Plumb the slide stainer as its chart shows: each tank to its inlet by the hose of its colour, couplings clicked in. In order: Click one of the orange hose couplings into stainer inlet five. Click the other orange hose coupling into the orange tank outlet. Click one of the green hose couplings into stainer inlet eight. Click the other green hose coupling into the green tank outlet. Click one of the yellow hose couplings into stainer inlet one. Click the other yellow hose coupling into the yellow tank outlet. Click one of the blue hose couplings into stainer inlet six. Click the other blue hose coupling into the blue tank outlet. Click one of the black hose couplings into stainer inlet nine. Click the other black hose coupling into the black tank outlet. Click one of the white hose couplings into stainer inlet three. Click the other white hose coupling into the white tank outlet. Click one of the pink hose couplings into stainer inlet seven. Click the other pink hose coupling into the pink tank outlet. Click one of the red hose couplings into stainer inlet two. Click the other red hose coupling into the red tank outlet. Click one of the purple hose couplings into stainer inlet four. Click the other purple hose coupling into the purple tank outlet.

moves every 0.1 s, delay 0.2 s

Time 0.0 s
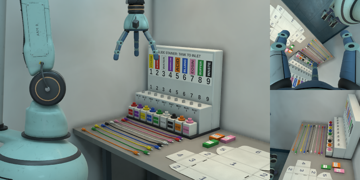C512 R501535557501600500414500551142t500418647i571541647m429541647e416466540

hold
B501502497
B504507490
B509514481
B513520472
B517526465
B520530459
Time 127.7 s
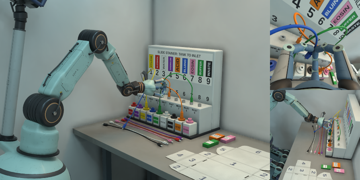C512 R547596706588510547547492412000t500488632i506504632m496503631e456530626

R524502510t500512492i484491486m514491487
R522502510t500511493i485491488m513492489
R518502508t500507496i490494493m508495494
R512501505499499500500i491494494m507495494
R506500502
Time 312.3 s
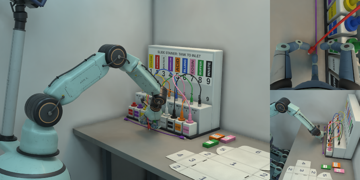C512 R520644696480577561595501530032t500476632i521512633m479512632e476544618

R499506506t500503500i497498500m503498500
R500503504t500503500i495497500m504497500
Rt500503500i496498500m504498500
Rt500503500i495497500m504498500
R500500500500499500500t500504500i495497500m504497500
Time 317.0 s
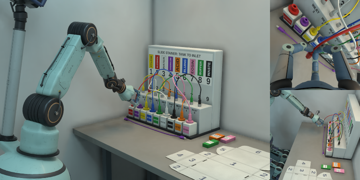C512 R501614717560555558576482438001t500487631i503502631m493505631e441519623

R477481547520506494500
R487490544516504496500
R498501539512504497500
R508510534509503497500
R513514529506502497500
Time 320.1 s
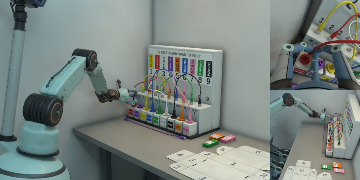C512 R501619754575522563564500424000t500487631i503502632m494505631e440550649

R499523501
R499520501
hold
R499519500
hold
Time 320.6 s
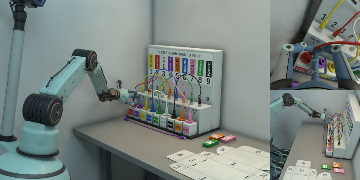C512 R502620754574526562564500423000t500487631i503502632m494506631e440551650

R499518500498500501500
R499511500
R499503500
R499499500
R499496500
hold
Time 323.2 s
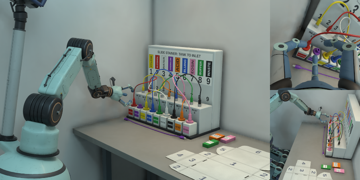C512 R493615739573530561565496424073t500459642i540523645m460523645e436534641

R525502449478488500500
R526503451476484500500t500495500
R524503455475482500500
R522502459476482499500
R520501462478481499500
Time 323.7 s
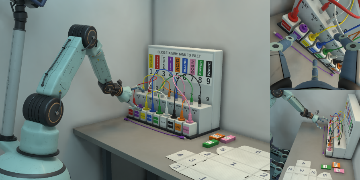C512 R506617710557556560582466454114t500435647i556532647m444532647e443519621

R519502464478481500500
R520502465478480500500
R519502467479480500500
R518503467480480500500
R518503467481480501500
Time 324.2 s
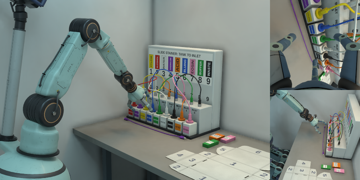C512 R515618691537578550590456502114t500435647i556532647m444532647e447514610

R518503467480480501500
R518503467479480502500
R518503467480481503500
R520504465480482504500
R522508466480483505500
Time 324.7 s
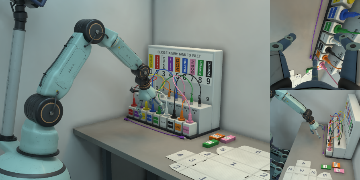C512 R524620672519594529581469550114t500435647i556532647m444532647e454516607

R522518474482485507500
R521528487485488507500
R518536500488490507500
R514537509491493506500
R513533512495496503500
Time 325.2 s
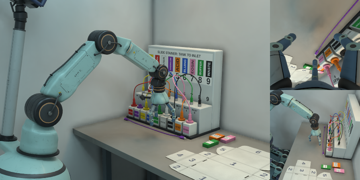C512 R534631662503600505569494573114t500435647i556532647m444532647e468531614

R513525512498499501500
R511517510
R507511507
R503505503
R501501501
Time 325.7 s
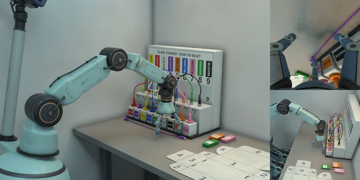C512 R540644668500600500566501575114t500435647i556532647m444532647e476547620

hold
hold
R502502502
R504505503
R505509504
R505511504
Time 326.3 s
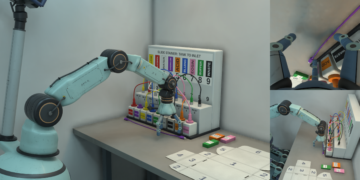C512 R541645668500600500566500575114t500435647i556532647m444532647e477549621

R502511502
R499509500
R496505497
R495502495
R494501494501500499500
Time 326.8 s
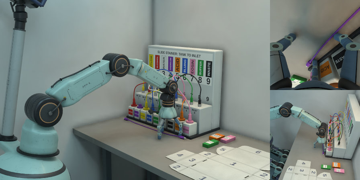C512 R542649669500600500566500575114t500435647i556533647m444533647e478552622

R493501494
R493501494
R493499495t500507500i495496500m505497500
R495495496t500513500i490493500m510494500
R497491497i490494500m510494500
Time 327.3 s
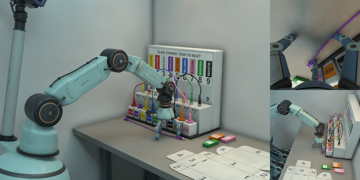C512 R538649666501600501566499575109t500438647i555532647m446532647e476547620

R502489497500500499500i490494500m510494500
R508490497501501498500t500503500i489494500m510494500
R511495496t500503499i489494497m510494497
R512499495500502500500t500505500i490494494m510494494
R512501495500502500500t500507500i490494489m510494490
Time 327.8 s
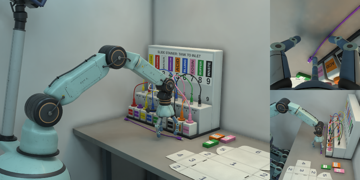C512 R541645664503600502567497574077t500449647i538522645m462522645e475544618

R512502495t500512494i489494489m511494489
R511502495500501500500t500512491i490494492m510494492
R510501496500502500500t500512488i491495496m509495495
R509501496t500512491i498499498m502499498
R509501496500501500500i496498499m504498499
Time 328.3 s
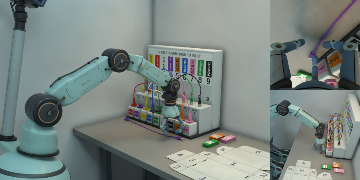C512 R547646661503600502569497572043t500466636i523513633m477514633e478548617

R508501496t500506498i498499500
R507501497500501500500t500504499
R507501497t500497502i495497498m505497498
R507501497499501501500t500505497i485491491m515491491
R506501497t500502499i501500500m500500501
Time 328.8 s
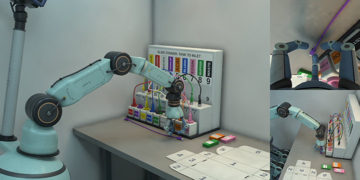C512 R551646659502600502570497571032t500472634i519511632m481511632e481551616

R506500498t500503499i504502502m496502502
R506500498
R505501498500501501500
R505501498
R504501498
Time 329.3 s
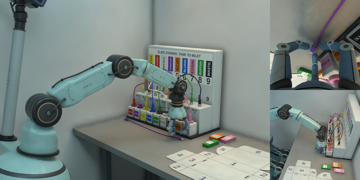C512 R554646658501600501571499570031t500476633i520511632m480512632e483555616

R503501498499500500500
R503500499
hold
hold
hold
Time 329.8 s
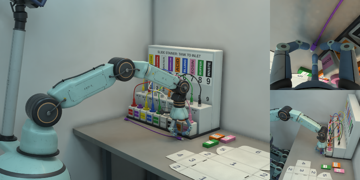C512 R555647657500600500571500570031t500476633i520512632m480512632e484557616

R499501501501500500500
R499502502502500499500
R498504503503500498500
R496505504504500497500
R495508505503500497500
R495510506503500497500t500507500i495497500m505497500
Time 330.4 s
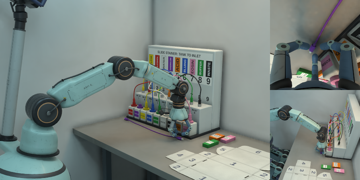C512 R554648659503600504571495570031t500476633i521512632m480512632e483554616

R497511504t500502500i499500500m501500500
R499511502t500504498i496498498m504498498
Rt500504500i496498500m504498500
Rt500503501m503498501
R500501500t500502501m503498501
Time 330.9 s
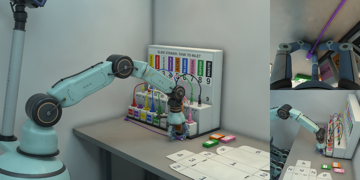C512 R553653661506600507571491570021t500482631i516509632m484510632e482554616

Rt500503501i496498501m504498501
Ri496498500m504497500
Rt500498501i496498500m504497500
Ri495497500m499500500
Rm499500499
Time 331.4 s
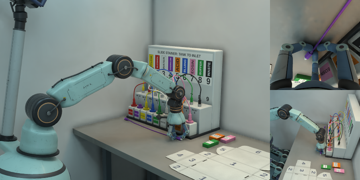C512 R553653661506600507571491570013t500484632i511507633m488508633e482554616

Ri496497500
Ri495497500
hold
Ri495497500
Ri495497500
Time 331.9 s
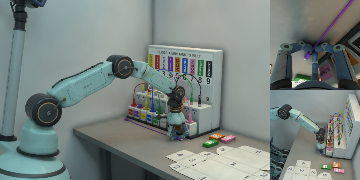C512 R553653661506600507571491570010t500483632i506503633m486508632e482554616

Ri495497500
Rt500503499i497498497m504498498
Rt500506497i494496493m508495495
Rt500509496i491494490m511493493
hold
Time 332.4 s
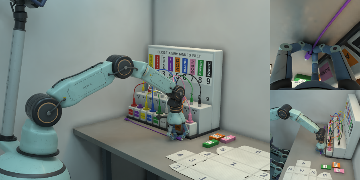C512 R553653661506600507571491570005t500484631i502502632m489507631e482554616

Rt500505499i494496495m504497498
Rt500502500i496497497m502499499
hold
R501499500t500503499i495496496m503498498
R500494500501502499500t500505498i492495494m506496496
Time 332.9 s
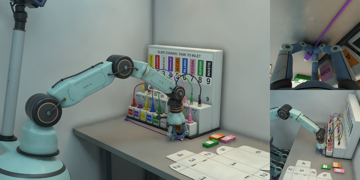C512 R553653661506600507571491570003t500485631i502502632m490506631e482554616

R499487500502504497500t500506497i492494493
R497477498503506496500m507496496
R494469496503508496500t500506497
R488467492503510496500
R481468489503511497500
